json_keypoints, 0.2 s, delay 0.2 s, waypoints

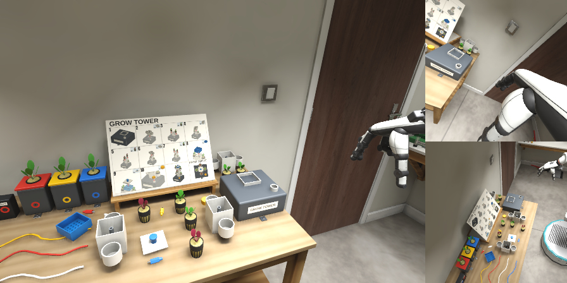R 508 -106 281, 0 0 -100, 100 0 0, 136, tips 21 -16 175, 33 148 177, 9 149 178, -15 57 99, -31 55 91. Base. Camera -4 514 616, 90 -17 -39, -18 -98 3
{"arm": {"points": [507.8, -105.8, 401.1, 429.7, -105.8, 281.1, 586.0, -106.0, 281.1], "thumb": [21.4, -15.7, 175.2], "index": [33.1, 148.0, 177.3], "middle": [8.8, 149.1, 178.0], "ring": [-15.1, 57.3, 99.4], "little": [-30.8, 54.8, 91.0]}, "base": [0.0, 0.0, 0.000]}

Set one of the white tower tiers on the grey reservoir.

{"arm": {"points": [505.5, -107.4, 401.1, 427.4, -107.5, 281.1, 583.7, -107.5, 281.1], "thumb": [21.2, -15.5, 175.3], "index": [32.9, 148.4, 177.0], "middle": [8.9, 149.1, 178.0], "ring": [-14.1, 57.3, 96.4], "little": [-30.4, 55.5, 84.8]}, "base": [7.8, 6.8, 0.000]}
